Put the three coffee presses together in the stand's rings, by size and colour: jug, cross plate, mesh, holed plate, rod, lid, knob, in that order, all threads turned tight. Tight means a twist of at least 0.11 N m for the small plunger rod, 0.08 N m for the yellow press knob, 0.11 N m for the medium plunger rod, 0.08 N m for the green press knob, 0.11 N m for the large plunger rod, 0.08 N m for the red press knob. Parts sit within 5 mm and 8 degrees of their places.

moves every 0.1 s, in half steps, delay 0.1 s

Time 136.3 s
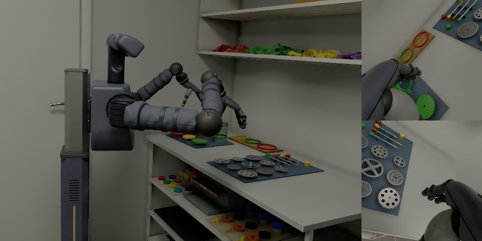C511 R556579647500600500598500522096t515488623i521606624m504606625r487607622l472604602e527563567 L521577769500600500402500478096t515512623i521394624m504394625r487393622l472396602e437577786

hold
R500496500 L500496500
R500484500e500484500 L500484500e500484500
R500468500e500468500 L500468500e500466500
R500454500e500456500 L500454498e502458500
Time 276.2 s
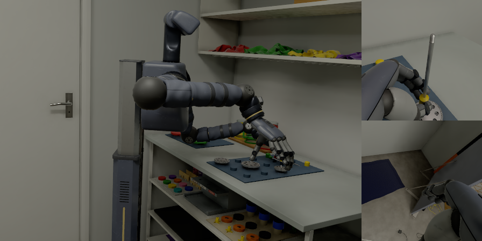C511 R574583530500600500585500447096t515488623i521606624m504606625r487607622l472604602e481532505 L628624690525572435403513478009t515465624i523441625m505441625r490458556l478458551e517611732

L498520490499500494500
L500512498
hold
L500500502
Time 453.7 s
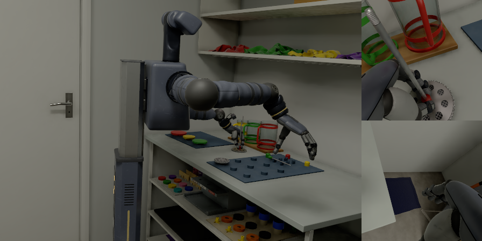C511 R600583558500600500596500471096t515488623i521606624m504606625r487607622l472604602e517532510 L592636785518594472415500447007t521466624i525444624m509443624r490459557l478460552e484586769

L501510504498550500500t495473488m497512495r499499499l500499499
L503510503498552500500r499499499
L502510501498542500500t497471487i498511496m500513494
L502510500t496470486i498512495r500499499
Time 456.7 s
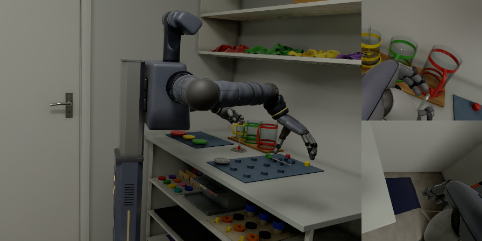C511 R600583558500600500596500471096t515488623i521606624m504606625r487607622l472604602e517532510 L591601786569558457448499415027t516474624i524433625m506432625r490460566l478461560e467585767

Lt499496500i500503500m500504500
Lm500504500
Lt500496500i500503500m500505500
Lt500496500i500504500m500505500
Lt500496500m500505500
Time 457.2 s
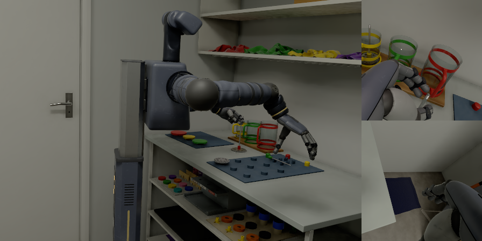C511 R600583558500600500596500471096t515488623i521606624m504606625r487607622l472604602e517532510 L591601786569558457448499415019t515470624i524436625m506437625r490460566l478461560e467585767

Lt500496500i500504500m500505500
Lt500496500i500504500m500505500
Lt500496500i500504500m500505500
Lt500496500i500504500m500505500
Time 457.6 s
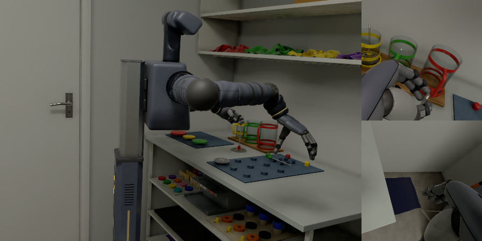C511 R600583558500600500596500471096t515488623i521606624m504606625r487607622l472604602e517532510 L591601786569558457448499415008t515465624i524441625m506443625r490460566l478461560e467585767

Lt500496500i500504500m500505500
Lt500496500i500504500m500499500
Lt500501500i500504500m500499499
Li500504500m500499499
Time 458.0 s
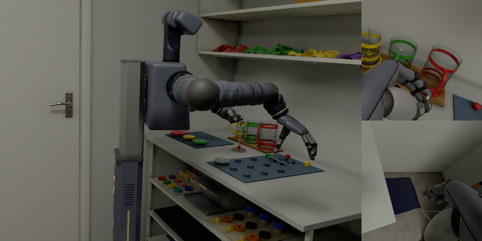C511 R600582558500600500596500471096t515488623i521606624m504606625r487607622l472604602e517532510 L591601786569558457448499415003t515462625i524445625m506445626r490460566l478461560e467585767

Lt500496499i499501500m500504499
Lt501491498i499501499m500505499r500499498l501499498
Lt501493498r500500497
Lt501493498i499503498l501500497
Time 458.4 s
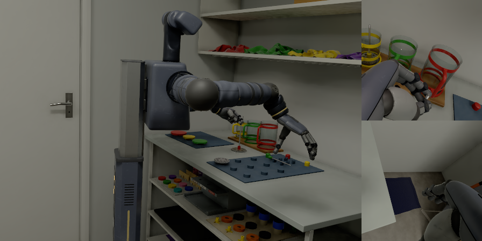C511 R600583558500600500596500471096t515488623i521606624m504606625r487607622l472604602e517532510 L591601786569558457448499415001t515462625i524446625m506446626r490460565l479461559e467585767

Lt500494498r500500497l500500498
Li499503499r500500497l500500498
Ll500500498
hold
Lm500504498r500499498l500499498
hold
L500484500
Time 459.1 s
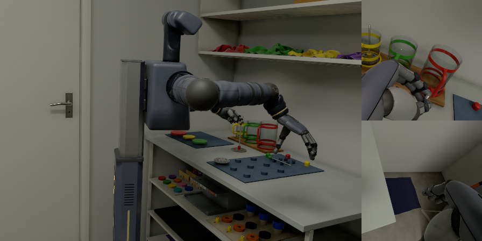C511 R600583558500600500596500471096t515488623i521606624m504606625r487607622l472604602e517532510 L591601786569558457447499415001t515462624i523446625m507446626r490460560l479460555e467585767

L500460500
L504438501500498498500t501493498i500502499m499505498r500499499
L509426502l500500499
L511420504500496498500t501492498i500503499l500499499
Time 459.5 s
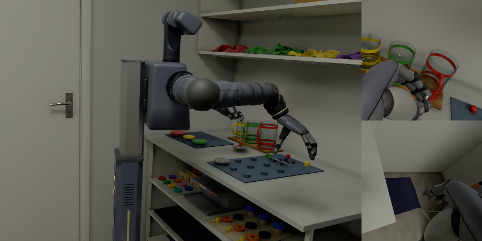C511 R600582558500600500596500471096t515488623i521606624m504606625r487607622l472604602e517532510 L591594786570558457448499415001t515462624i523446625m507447625r490459559l478459554e467583769

L513422503500494498500t501491497r499499498l500499498e519472520
L515424503500494498500i499503499e522470522
L513424503500496498500e525470521
L513424503498496499500r500499499e525470519
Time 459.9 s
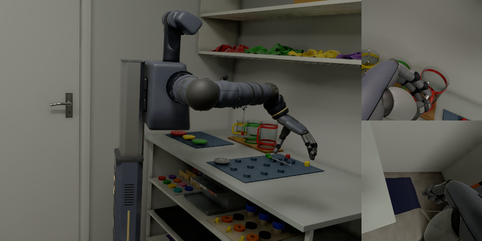C511 R600583558500600500596500471096t515488623i521606624m504606625r487607622l472604602e517532510 L594577787572557460451500413000t515461624i524446625m506447625r490458557l478458552e472577774

L515424505497494497500e529466518
L527432508499490496500
L542444511499484494500
L555462516496478491500
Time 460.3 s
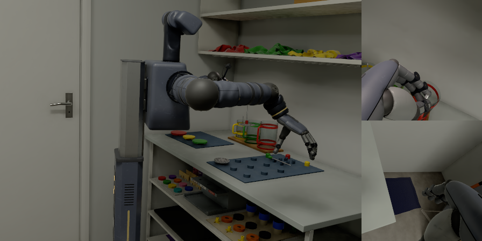C511 R600582558500600500596500471096t515488623i521606624m504606625r487607622l472604602e517532510 L598561788575555463456500410000t515461624i524445625m506447625r490457556l478458551e479571777

L566480517497474488500
L572490518497472488500
L572494516497472488500
L572496516497472488500
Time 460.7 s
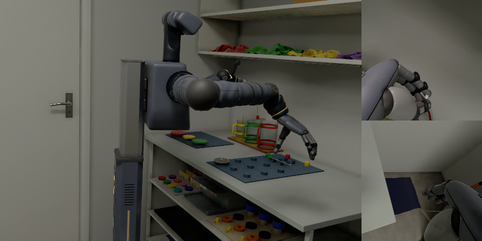C511 R600583558500600500596500471096t515488623i521606624m504606625r487607622l472604602e517532510 L612555793584548476473500404000t515461624i524445625m506447625r490457556l478458551e496574775

L572498516498472490500
L560500512500476492500
L543502508500482492500
L524504507499488494500
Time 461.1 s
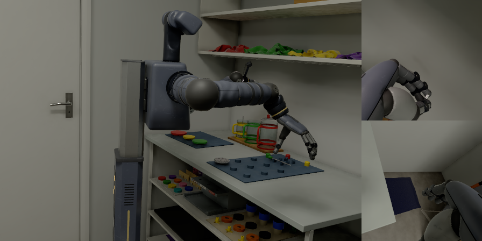C511 R600583558500600500596500471096t515488623i521606624m504606625r487607622l472604602e517532510 L628554797591542493492500400000t515461624i524445625m506447625r490457556l478458551e514578767

hold
hold
Lt500492497m500505497
hold
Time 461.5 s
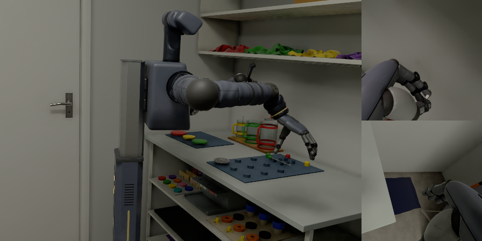C511 R600583558500600500596500471096t515488623i521606624m504606625r487607622l472604602e517532510 L631555798592540497497500400000t515461624i524445625m506447625r490457556l478458551e518579764

L497500503
L492502510
L491508513e486498510
L494512508
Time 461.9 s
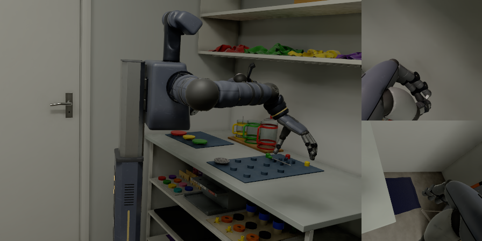C511 R600583558500600500596500471096t515488623i521606624m504606625r487607622l472604602e517532510 L630555799592540497497500400000t515462624i524446625m506448624r490457556l478458551e517579764

L497514503
L496512501
L492508502
L489504505
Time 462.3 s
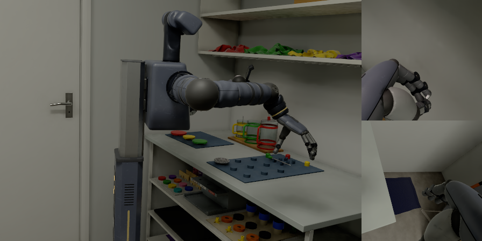C511 R600583558500600500596500471096t515488623i521606624m504606625r487607622l472604602e517532510 L629558800592539497497500400000t515462624i524446625m506448624r490457556l478458551e515579765

L487504507
L487504507
L491508506
L495514503
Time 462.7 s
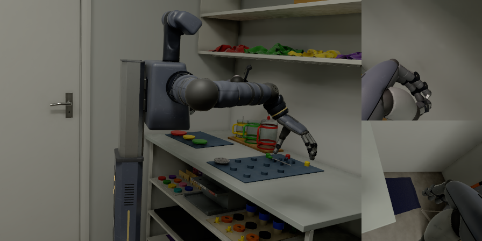C511 R600583558500600500596500471096t515488623i521606624m504606625r487607622l472604602e517532510 L626558801592539497497500400000t515462624i524445625m506448624r490457556l478458551e512580766

L499518502
L500522502
L504526501
L508524498499500506500
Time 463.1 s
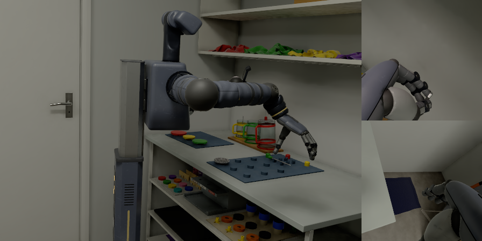C511 R600583558500600500596500471096t515488623i521606624m504606625r487607622l472604602e517532510 L626560801592539497497500400000t516461624i524445625m507448624r490457556l478458551e511581766

L513518495500500510500t501495499m500502500l500500499
L518514490501500512500
L520516489501500514500t500500502i501502501m500500502r500503510l501503508
L522516489502500516500t500503501i500499501m500499501
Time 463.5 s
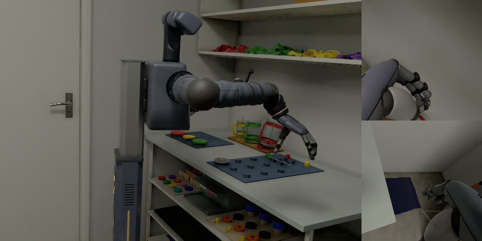C511 R600582558500600500596500471096t515488623i521606624m504606625r487607622l472604602e517532510 L628565801589545497497500400000t516458623i523447624m507449624r490457556l478458551e514581765

L522520491502500516500t500497499i500501499m499502499r500502507l501501507
L520520491501500514500t500491497i499504498m499505498r500499498l500499499
L515528492500500510500r500500497l501499497
L509540494499500506500t500496499i500502500m500503499r500500497
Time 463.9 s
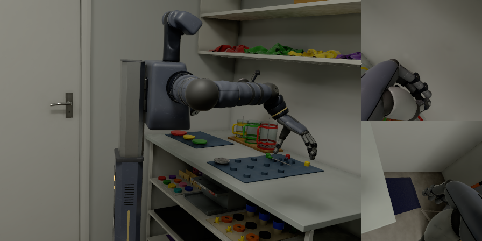C511 R600583558500600500596500471096t515488623i521606624m504606625r487607622l472604602e517532510 L633569799584555498497500400000t516458624i524448625m506450625r490460564l479461558e520579763

L504550499t500497499m500502499r500500497l501499498e493512496
L502554501l500499498e487516497
L498558500t500497499r500499498e486520495
L498558499r500499500
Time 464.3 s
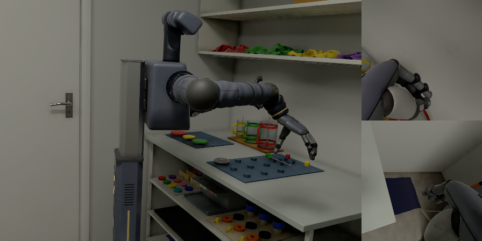C511 R600583558500600500596500471096t515488623i521606624m504606625r487607622l472604602e517532510 L634579798582557497497500400000t516458624i524448625m506450625r490459560l479460555e519581762

L500554500
L500548500l500501501
L500546500500500502500
L500556500m500501500
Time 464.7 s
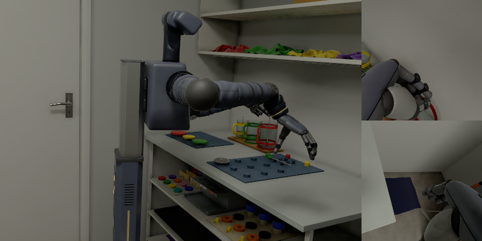C511 R600582558500600500596500471096t515488623i521606624m504606625r487607622l472604602e517532510 L634588798583556498497501400000t516458624i524448625m506451624r490459560l479459554e517585760

L500560502
L502560501
hold
hold
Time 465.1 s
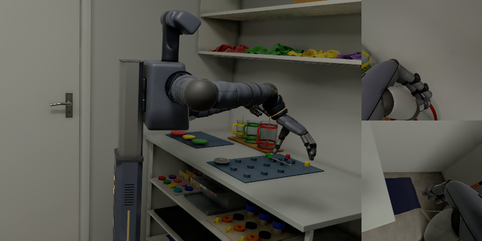C511 R599583557500600500596500471096t515488623i521606624m504606625r487607622l472604602e517532510 L634589797584554498497502400000t516458624i524448625m507449624r490459560l478460555e517586759

L505540503
L505520503t499501500i500498500m499498501r500501501l501500501
L505498503t499509500i500491501m500491501r500501503l501501502
L503478503t499514500i501490500m501487500r500502504l500501504e505482511
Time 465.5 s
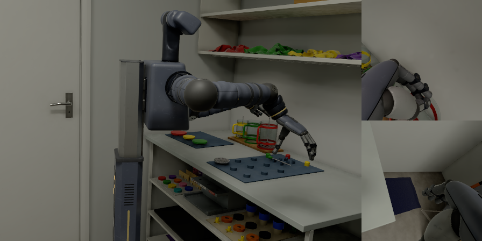C511 R600583558500600500596500471096t515488623i521606624m504606625r487607622l472604602e517532510 L634588797583556498497501400000t516458624i524448625m507449624r490459561l478460555e517586759

L500462502t499513500i500488500m500485501
L498456500r500500502l500500502
L498474499r500499502
L500492500
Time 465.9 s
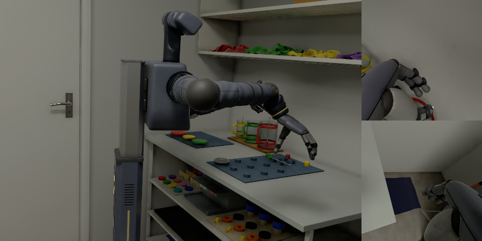C511 R600582558500600500596500471096t515488623i521606624m504606625r487607622l472604602e517532510 L634583798582557498497500400021t515471624i524435625m507435625r490461565l478461559e519582761

Ll500500501
hold
L500498500
L498486499
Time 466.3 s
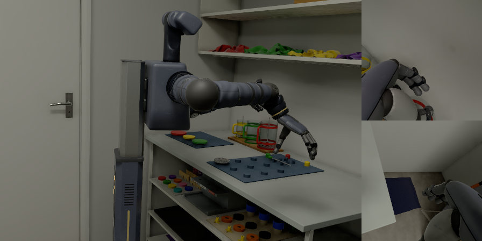C511 R600582558500600500596500471096t515488623i521606624m504606625r487607622l472604602e517532510 L634582798582558498497500400024t515472624i524434625m506433625r490460566l478461560e519582761

L500474498
L500470500
L500474500
L500486500
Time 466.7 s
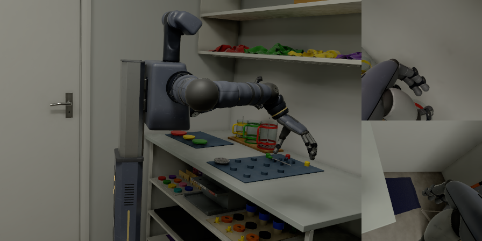C511 R600582558500600500596500471096t515488623i521606624m504606625r487607622l472604602e517532510 L634577798582558498497500400024t515472624i524434625m506433625r490460566l478461560e520581762

L500496500
hold
hold
hold
Le506514484
